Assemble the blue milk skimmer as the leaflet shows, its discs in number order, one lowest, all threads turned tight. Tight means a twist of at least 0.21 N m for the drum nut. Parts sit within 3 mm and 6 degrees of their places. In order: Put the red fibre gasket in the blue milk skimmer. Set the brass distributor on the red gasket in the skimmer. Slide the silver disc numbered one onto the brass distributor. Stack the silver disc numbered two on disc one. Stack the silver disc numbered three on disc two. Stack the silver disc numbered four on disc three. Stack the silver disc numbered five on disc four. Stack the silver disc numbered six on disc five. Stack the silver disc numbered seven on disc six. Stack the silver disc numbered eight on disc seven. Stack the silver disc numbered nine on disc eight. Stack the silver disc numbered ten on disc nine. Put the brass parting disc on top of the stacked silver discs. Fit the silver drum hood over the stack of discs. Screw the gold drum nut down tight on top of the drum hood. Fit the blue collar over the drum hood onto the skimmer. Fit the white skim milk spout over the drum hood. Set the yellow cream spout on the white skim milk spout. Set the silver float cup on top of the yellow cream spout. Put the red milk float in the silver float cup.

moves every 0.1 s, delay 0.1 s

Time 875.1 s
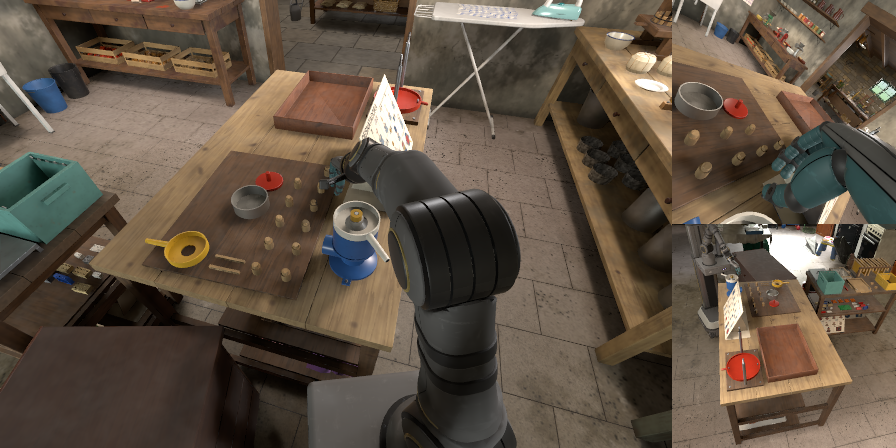C549 R498625389487599511478487597016t513525605i517553606m504554605e522552288 E494549

B499530472
B499519483
B499508493
hold
hold
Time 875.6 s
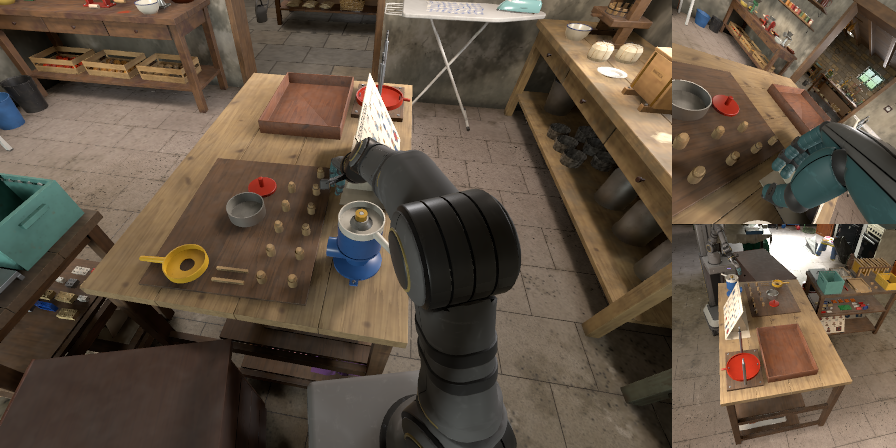C549 R498626389487599511478487597016t513525605i517553606m504554605e522552288 E494549

hold
hold
hold
hold
R493502494501496500500
R483505486502491500500
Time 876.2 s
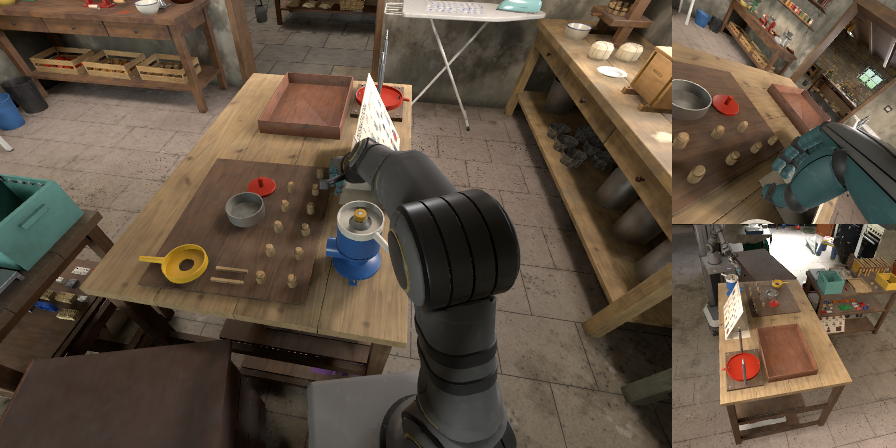C549 R497626389486599511478487597016t513525605i517553606m504554605e521552288 E494549

R471508477504484500500
R462511471505480500500
R456513469506477501500
R453514468506476501500
R452515470506475502500
